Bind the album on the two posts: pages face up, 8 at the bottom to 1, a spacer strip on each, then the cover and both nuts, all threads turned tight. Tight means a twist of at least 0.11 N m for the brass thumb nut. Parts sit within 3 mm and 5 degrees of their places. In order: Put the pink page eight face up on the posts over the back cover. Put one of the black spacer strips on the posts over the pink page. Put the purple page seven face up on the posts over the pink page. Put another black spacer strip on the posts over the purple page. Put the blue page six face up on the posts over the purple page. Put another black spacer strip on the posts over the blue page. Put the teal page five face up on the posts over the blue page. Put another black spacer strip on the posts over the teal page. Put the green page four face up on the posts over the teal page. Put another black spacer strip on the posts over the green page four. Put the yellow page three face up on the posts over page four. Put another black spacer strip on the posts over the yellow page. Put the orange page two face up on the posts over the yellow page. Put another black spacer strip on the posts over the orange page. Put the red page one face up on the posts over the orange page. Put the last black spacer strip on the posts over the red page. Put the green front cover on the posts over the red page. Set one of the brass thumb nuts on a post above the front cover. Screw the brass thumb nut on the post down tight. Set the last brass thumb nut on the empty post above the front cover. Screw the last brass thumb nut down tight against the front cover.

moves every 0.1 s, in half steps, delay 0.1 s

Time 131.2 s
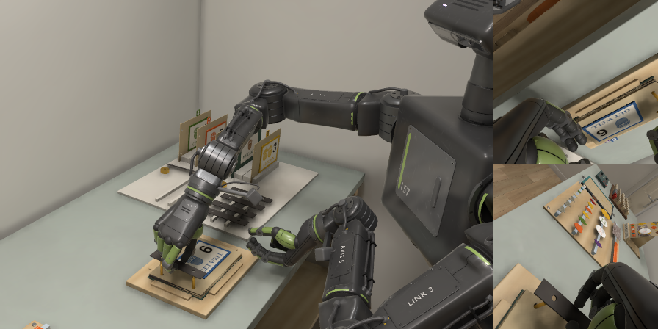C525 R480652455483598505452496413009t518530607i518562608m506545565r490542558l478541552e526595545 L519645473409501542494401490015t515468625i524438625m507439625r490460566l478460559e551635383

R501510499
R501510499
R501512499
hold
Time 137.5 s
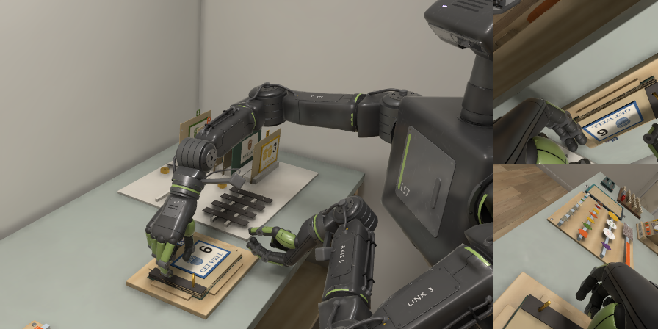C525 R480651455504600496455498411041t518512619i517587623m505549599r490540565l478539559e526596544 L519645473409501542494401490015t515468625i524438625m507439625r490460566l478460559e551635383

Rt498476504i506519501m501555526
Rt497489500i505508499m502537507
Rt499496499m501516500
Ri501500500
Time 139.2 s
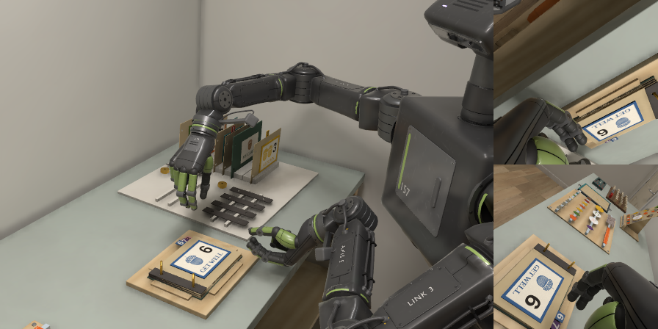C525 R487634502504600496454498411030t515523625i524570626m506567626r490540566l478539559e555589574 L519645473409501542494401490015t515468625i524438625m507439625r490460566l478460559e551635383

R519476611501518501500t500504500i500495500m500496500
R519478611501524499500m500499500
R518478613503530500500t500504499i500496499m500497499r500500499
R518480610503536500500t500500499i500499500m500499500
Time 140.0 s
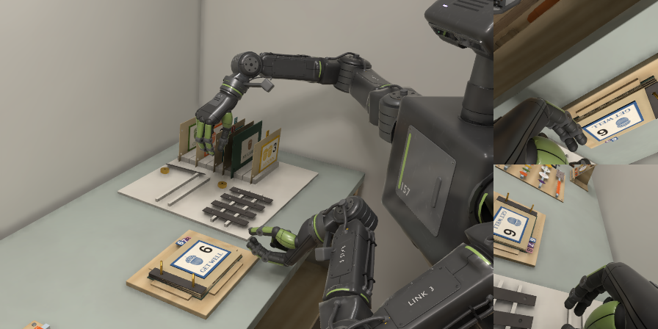C525 R494626552501600496417499444016t515531624i524562626m506562625r490540566l478539559e587584585 L519645473409501542494401490015t515468625i524438625m507439625r490460566l478460559e551635383

R518490601503560503500
R517492598504560501500
R516492594504560501500
R516492591503560500500
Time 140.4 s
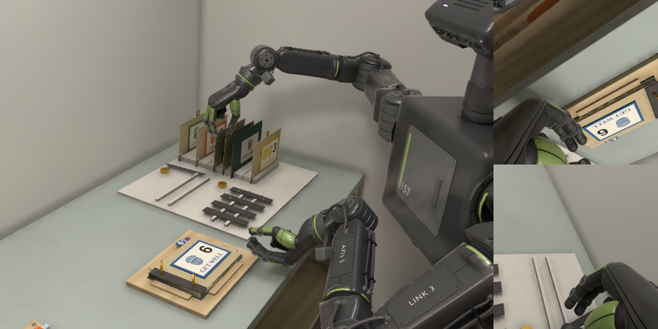C525 R498625575499600498401498485016t515532624i524562625m506562625r490540566l478539559e598583585 L519645473409501542494401490015t515468625i524438625m507439625r490460566l478460559e551635382

R514492593501560501500
R514492590504558501500e514502500
R514494587504556501500
R512494572503546500500
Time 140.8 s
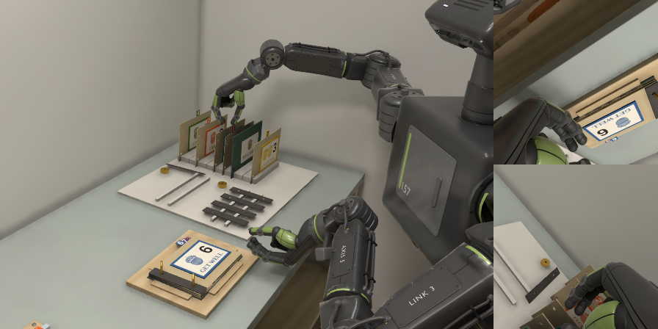C525 R501623595498600500404497529016t515532624i524562625m506563625r490540566l478539559e601583585 L519645473409501542494401490015t515468625i524438625m507439625r490460566l478460559e551635382

R510494553503536500500r500500501
R505496527501520501500
hold
hold
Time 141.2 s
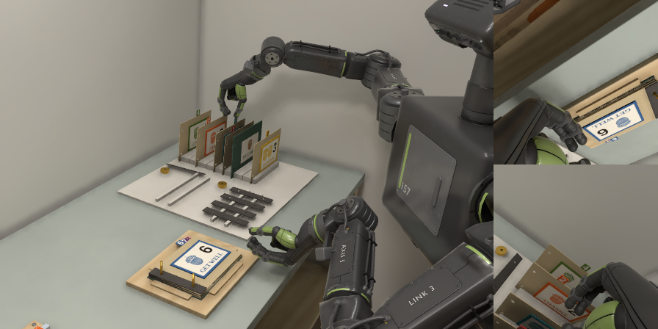C525 R502623605497600502413497550016t515532624i524562625m506563625r490540566l478539559e601582585 L519645473409501542494401490015t515468625i524438625m507439625r490460566l478460559e551635382

hold
hold
R503522497503500506500t500503500i500496500m500496500
R504546496506500511500t500505499i500498500m500498500r500500499
R506548497506500508500t500503500i500497500m500497500
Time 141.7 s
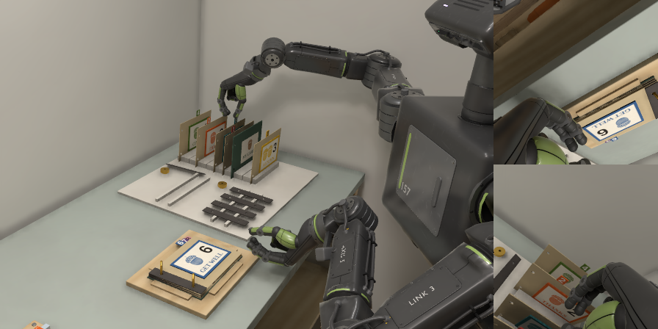C525 R502627605494600503413494550013t515533624i524561625m506561625r490540566l478539559e603582584 L519645473409501542494401490015t515468625i524438625m507439625r490460566l478460559e551635382

R503536497t500505499i500498499m500498499
R501522499501500501500t500503500i500495500m500496500
R500508497t500503500m500496500
R501500499t500502501i500496501m500496501
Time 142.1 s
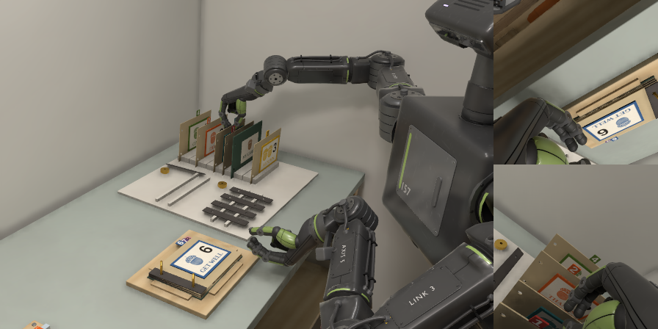C525 R503634605492600505414490549004t515538624i524557625m506557625r490540566l478539559e604582584 L519645473409501542494401490015t515468625i524438625m507439625r490460566l478460559e551635382

Rt500503500i500495500m500495500
Rt500504500i500495500m500495500
Rt500503499i499497499m500499499
R501494499t501510497i498495498m499497498r500500498l501501499
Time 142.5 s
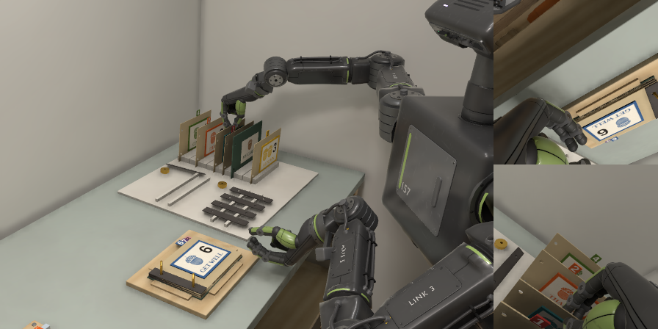C525 R503634605492599505414490549000t515539625i524553626m507553626r490540566l478539559e604581584 L519645473409501542494401490015t515468625i524438625m507439625r490460566l478460559e551635382

R501476499t502516493i498493496m499494496r500500497l501500497
R497454492t502517493i498492496r500500497l501500497
R483444465i498491496m500492496r500500497l501500497
R468446437r500500497
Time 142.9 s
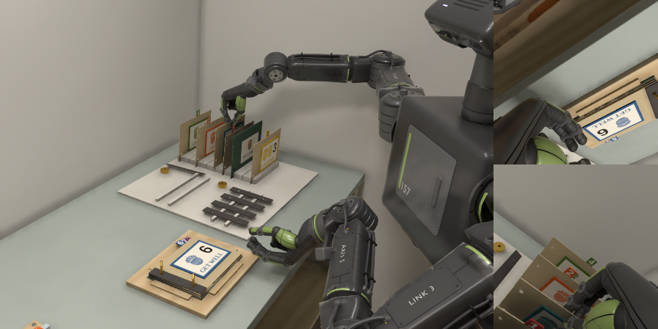C525 R502628604491599505414490550000t515541624i524553625m506553625r490540563l479539556e603581584 L519645473409501542494401490015t515468625i524438625m507439625r490460566l478460559e551635382

R453452415r500500497l500500498
R446462403r500500497l500500498
R443466397
R444466399r500501498l500501498 L500498500500502503500t500502500i500498500m499498500
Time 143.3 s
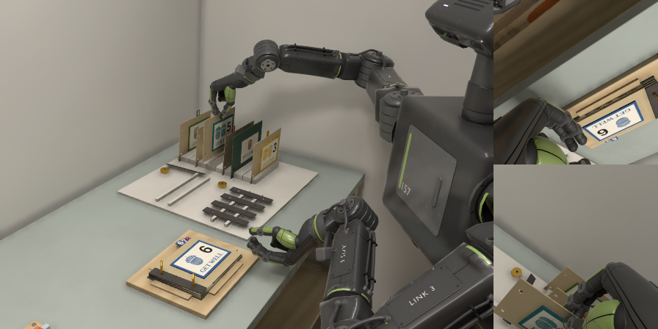C525 R491619585491599505414490549000t515541624i524553625m507553625r490540559l479539554e590583585 L519645473409501542494401490015t515468625i524438625m507439625r490460566l478460559e552635382

R446466400 L503498508496508513500
R451466403496500499500 L505500518494516524500i500499500
R479474414479500496500r500501498l500501499 L505500530490526537500
R512484432459502494500 L505500535486530544500
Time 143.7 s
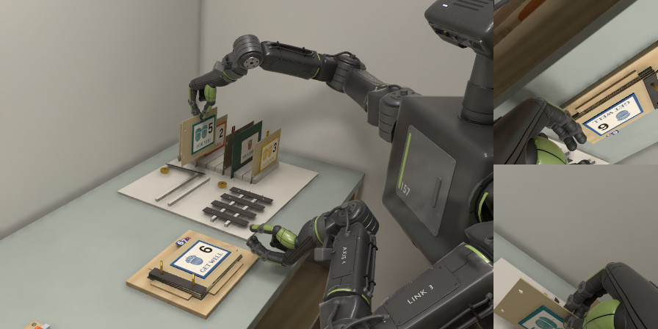C525 R480612564492600502414492550000t515541624i524553625m507553625r490541558l479540552e573585582 L520645477414491550506400493018t515470625i524437625m506437625r490460566l478460559e550633382

R538494453447502492500 L507498539486532547500
R553500467443502491500r499502499l500501499 L507498542487534549500
R556504473440500491500 L506498541485534549500
R554506471440500491500e561498511 L503498538485532549500
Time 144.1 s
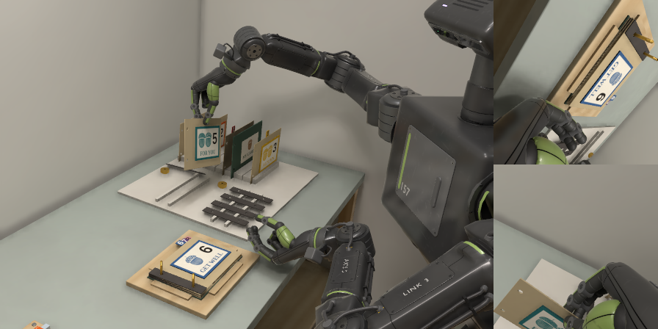C525 R488611553498593464415517549000t515541624i524553625m507553625r490542556l478542551e582584584 L521644487436470571540408497018t515470625i524437625m506437625r490460566l478460559e548630383

R554506471440502491500e563502509 L501498540486532547500
R554506471440502491500 L503496541486534547500
R553508473443502491500 L503492544486532547500
R550510473447502492500 L500490547487528543500
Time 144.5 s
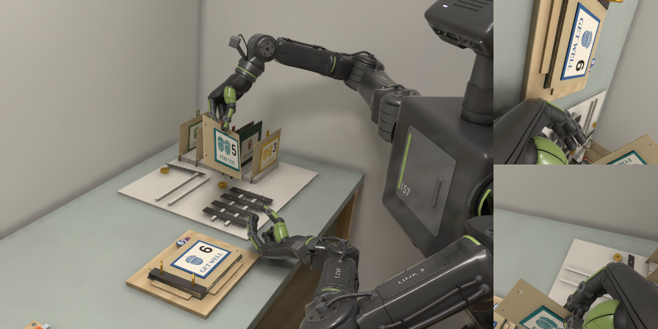C525 R500613545504569428417542536000t515541624i524553625m507553625r490543556l478542551e595583585 L523644497469461587569428493018t515470625i524437625m506437625r490460566l478460559e544625386

R540506477457502493500 L497484550491520527500
R531504485469500495500 L495480547e493494537
R517500491483500498500 L497484530500502503500e501504525
hold
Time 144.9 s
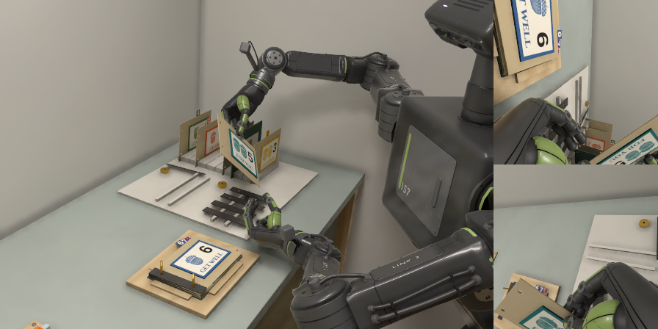C525 R507614541506545411419555523000t515541624i524553625m507553625r490543556l478542551e601583585 L523641507486461591579441487018t515470625i524437625m506437625r490460566l478460559e542623392

hold
R501498496500500500500
hold
hold
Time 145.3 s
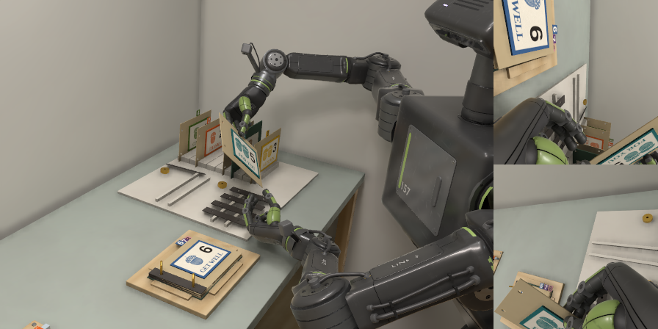C525 R507613540506545411420555522000t515541624i524553625m507553625r490543556l478542551e601583585 L522640508486461591580441487018t515470625i524437625m506437625r490460566l478460559e542623392

L503498500
hold
hold
hold
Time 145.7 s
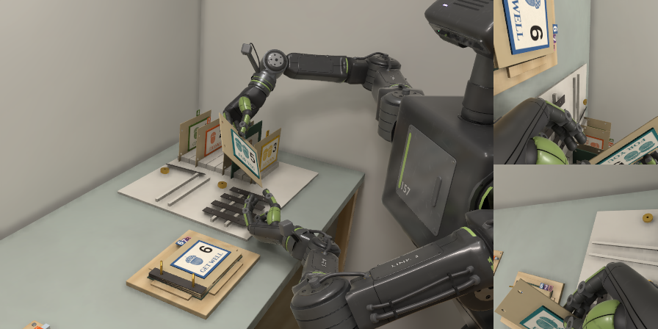C525 R507614540506545411420555522000t515541624i524553625m507553625r490543556l478542551e601583585 L522640508486461591580441487018t515470625i524437625m506437625r490460566l478460559e542623392

L502492518500502500500e505512515
L499484540e511522529
L496480551501502501500e515528539
L496478551e517528540
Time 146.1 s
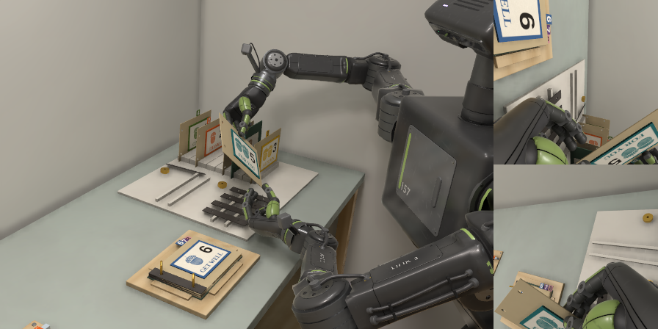C525 R507613540506545411420555522000t515541624i524553625m507553625r490543556l478542551e601583585 L522638515488461591580441486018t515470625i524437625m506437625r490460566l478460559e544627397

L497480541e517526535
L498484528t500493500i500505500m500505500e516522526
L498490514e513518515
L500494506t500494500i500505500m500505500e510512510
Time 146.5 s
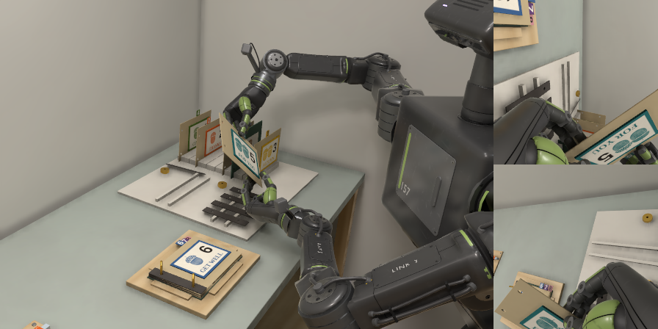C525 R507614540506545411420555522000t515541624i524553625m507553625r490543556l478542551e601584585 L521635522488460591580441485010t515465625i524440625m506440626r490460566l478460559e548632402

Lt500494500i500505500m500506500e504506504
Lt500495500i500505500
Lt500494500i500506500m500506500
Lt500496499i500502500m500502499
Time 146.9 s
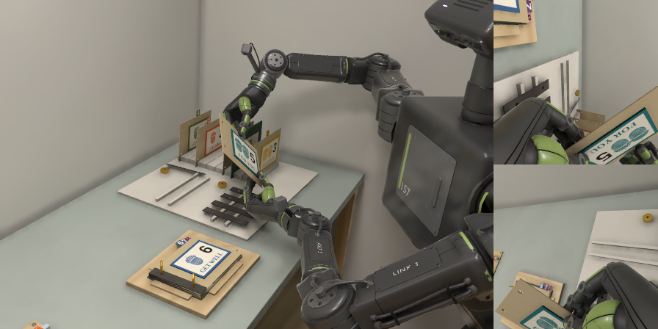C525 R507614540506545411420555522000t515541624i524553625m507553625r490543556l478542551e601584585 L521635523488461591580441485001t515461626i524445626m506445626r490460566l478460559e548633402

Lt500491497i499502499m500503498r500500499
Lt501486494i498504497m500505496r500500497l500500498
Lt501485494i498506497m500507496l501500497
Lr500500497
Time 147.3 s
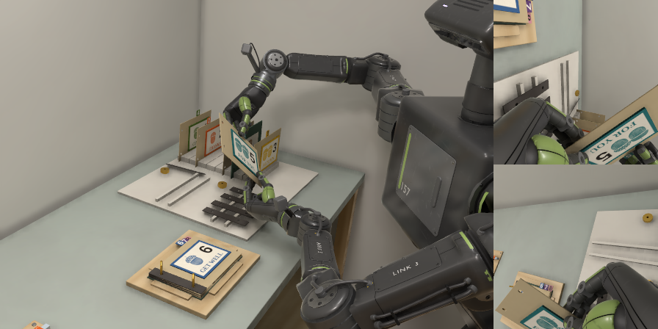C525 R507614540506545411420555522000t515541624i524553625m507553625r490543556l478542551e601584585 L521635523488460591580441485000t515459624i523445625m506445625r490460564l479460557e548633402

Rt501512496i499494498m499494497 Lt501488496m499506497r500500497l501499498
R501496501t500504499i500498499m500498499 Lt501489496i499506498l500500498
Rt500499500i500501500m500501500 Lt501490497i499505498m499505498r500500497l500500498
R501494501t500497500i500503500m500503500 Lt501491497l500500498
R502492507t500495500i499505500m500505500 L503500494r500500497l500499498
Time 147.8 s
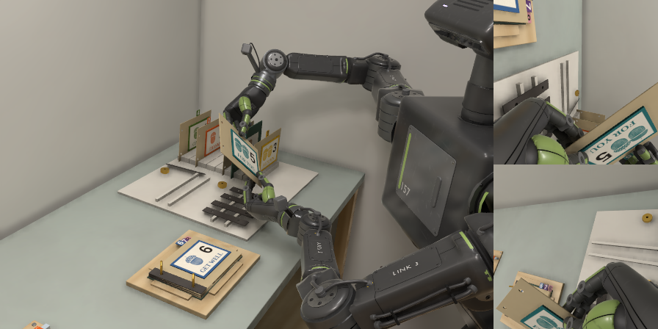C525 R507613541506545411420555522000t515539624i524554626m507554625r490543556l478542551e601584585 L521635523488461591580441485000t515460625i524445625m506445625r491460560l479460554e548633402

R500482530t500487500i499513500m500513500r500498504l500498504 L503504476503494491500t501491497i499504499m500504498l500499498e514520485
R499476548503496503500t500494500i500506500m500506500r500499503l500499503 L500508456505488480500r499499498l500499498e529538472
R499488540512480514500t500486500i500514500m499514500r500498507l501498506 L497506448507478466500t501492497e544550476
R499506518522464523500t500479500i500521500m499521500r500500504l501500503 L494500448511472456500i499505498r499498499e542544490
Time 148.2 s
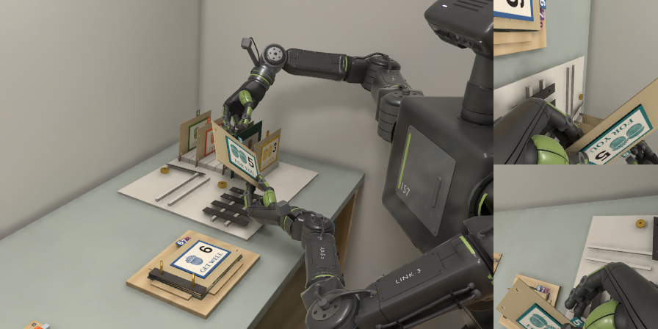C525 R507610548507546412418553521019t515530624i524564626m507563625r490542559l478541554e600584585 L520636516478460589574434489000t515460625i523444626m506446625r490459557l479459552e554640397

R500518503525458529500r500500504l500500503 L493500449514468450500
R498524496525456529500r500500502l500500502 L491498451512466449500e513514507
R500526494526456530500r500500502 L490496452512466449500e507508512
R503526491528456532500r500500502 L488494451514466450500e498498514
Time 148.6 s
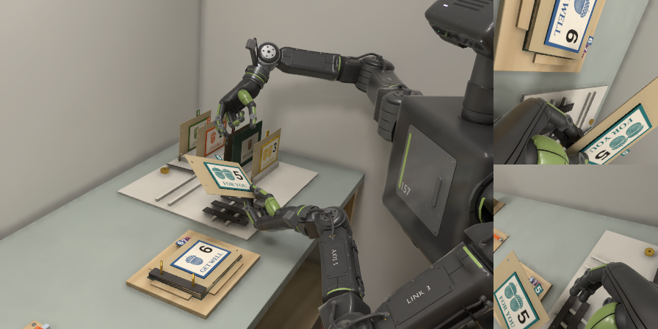C525 R507615550521565427405532501059t515510624i524584626m506584625r490541564l478540558e595585585 L517637505444468576546411497000t515460624i523445625m506446625r490458557l478459551e558644397

R504526490526456530500l501500501 L488494451515466449500e478478512
R504524493526456530500r500499501 L487494452514466450500e463462507
R504524493526456530500r500499501 L484502450513468451500e465460497
R504526490526456530500l500499501 L480512446510472457500e470464483
